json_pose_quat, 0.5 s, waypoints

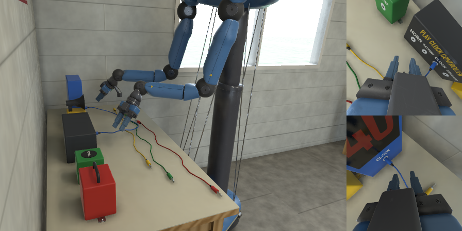R 558 -445 914, 45 -48 -75, -60 -79 14, 32. L 555 82 916, 59 29 -75, 58 -80 14, 31. Base. Camera 816 1262 1405, -40 -86 -33, -91 40 5
{"right": {"position": [0.558, -0.445, 0.914], "rotation": [0.174, 0.893, -0.277, 0.309], "gripper": 0.032}, "left": {"position": [0.555, 0.082, 0.916], "rotation": [0.043, -0.883, -0.311, -0.349], "gripper": 0.031}, "base": [0.000, 0.000, 0.000]}

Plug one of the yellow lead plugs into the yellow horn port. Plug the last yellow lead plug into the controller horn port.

{"right": {"position": [0.487, -0.438, 0.917], "rotation": [0.215, 0.782, -0.522, 0.266]}, "left": {"position": [0.497, 0.174, 0.916], "rotation": [0.163, -0.784, -0.519, -0.298]}}
